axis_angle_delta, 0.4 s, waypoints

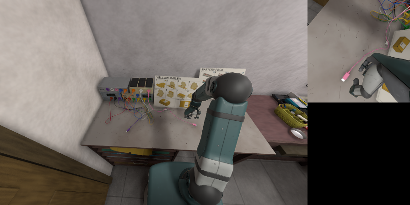R 494 -122 62, -16 -58 -80, 30 74 -59, 15, tips 18 26 106, 17 68 108, 7 44 74. Base. Camera 19 176 757, 68 3 -74, 4 -100 0

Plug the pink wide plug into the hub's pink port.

position: -0.4 -0.9 -0.5; rotation: 0.04 -0.47 -0.88 31.5; gripper: 1.5; thumb: 0.0 0.0 0.0; index: 0.0 0.0 0.0; middle: 0.0 0.0 0.0
base: 0.0 0.0 0.0
